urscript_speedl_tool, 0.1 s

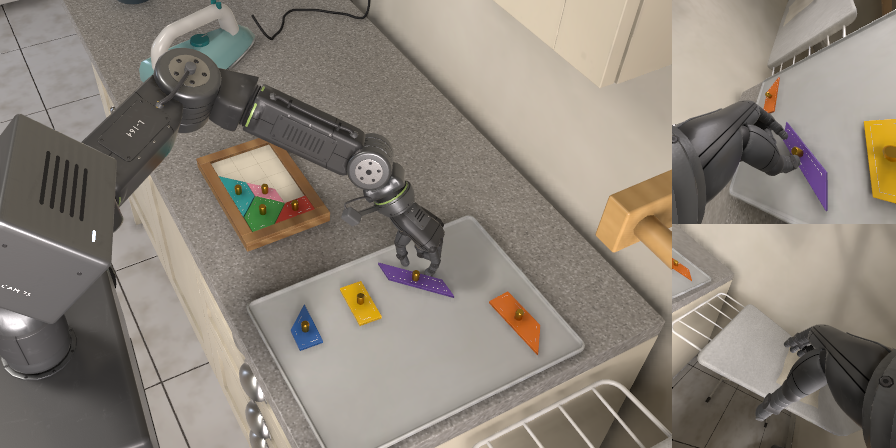R 221 752 261, 0 100 0, 93 0 37, 81, tips 13 -10 103, 18 89 104, 3 90 105, -11 90 102, -24 88 86. L 132 978 815, 0 100 0, -88 0 47, 16, tips 12 -20 105, 12 -60 105, 5 -36 62, -8 -34 55, -18 -33 50. Base. Camera 1937, 0 73 68, 100 0 0

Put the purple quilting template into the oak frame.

speedl(in_tool([0.000, 0.000, 0.000, 0.00, 0.00, 0.00]), a=5) # right
rq_move(0) # right
set_thumb([0.000, 0.000, 0.000]) # right
set_index([0.000, 0.000, 0.000]) # right
set_middle([0.000, 0.000, 0.000]) # right
set_ring([0.000, 0.000, 0.000]) # right
set_little([0.000, 0.000, 0.000]) # right
speedl(in_tool([-0.016, -0.005, 0.086, 0.00, 0.00, 0.00]), a=5) # left
rq_move(213) # left
set_thumb([-0.001, -0.031, 0.000]) # left
set_index([0.002, 0.017, 0.000]) # left
set_middle([0.000, 0.000, 0.000]) # left
set_ring([0.000, 0.000, 0.000]) # left
set_little([0.000, 0.000, 0.000]) # left
set_base([0.000, 0.000, 0.00])
